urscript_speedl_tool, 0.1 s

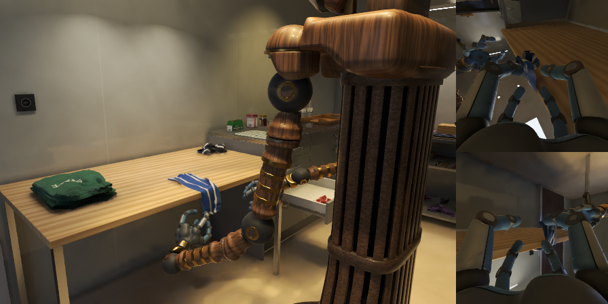R 108 595 1528, -88 47 9, -40 -62 -67, 70, tips 0 -44 179, 45 0 179, 0 45 179, -45 0 179. L -125 629 1381, 32 -26 91, -61 68 41, 55, tips 0 38 179, 37 0 179, 0 -37 178, -37 0 179. Base. Camera 1319, 0 22 98, 100 0 0

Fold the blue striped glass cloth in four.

speedl(in_tool([0.000, 0.000, 0.000, 0.00, 0.00, 0.00]), a=5) # right
rq_move(164) # right
set_thumb([0.000, 0.000, 0.000]) # right
set_index([0.000, 0.000, 0.000]) # right
set_middle([0.000, 0.000, 0.000]) # right
set_ring([0.000, 0.000, 0.000]) # right
speedl(in_tool([-0.001, 0.002, 0.043, 0.00, 0.00, 0.00]), a=5) # left
rq_move(183) # left
set_thumb([0.000, 0.000, 0.000]) # left
set_index([0.000, 0.000, 0.000]) # left
set_middle([0.000, 0.000, 0.000]) # left
set_ring([0.000, 0.000, 0.000]) # left
set_base([0.000, 0.000, 0.00])
